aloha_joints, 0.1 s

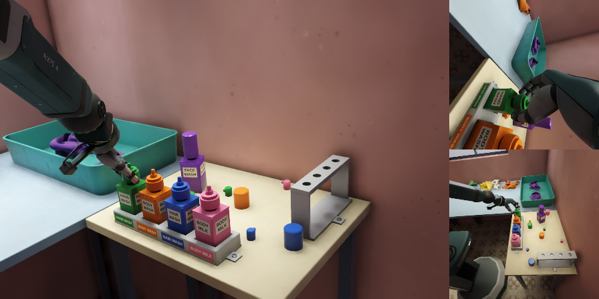R joints -36 8 119 6 -45, 504 306 914, 49 -17 -86, 34 94 0, 39, tips 15 19 125, 24 74 125, 7 74 125. Torso joints 469. Base. Camera 7 -395 1269, 71 61 -35, 63 -78 -7
[-0.627, 0.146, 2.071, 0.103, -0.786, 0.41, 0.015, 0.019, 0.125, 0.024, 0.074, 0.125, 0.007, 0.074, 0.125, 0.469, 0.000, 0.000, 0.000]

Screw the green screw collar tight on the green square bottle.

[-0.630, 0.141, 2.083, 0.080, -0.821, 0.41, 0.015, 0.019, 0.125, 0.024, 0.074, 0.125, 0.007, 0.073, 0.125, 0.469, 0.000, 0.000, 0.000]
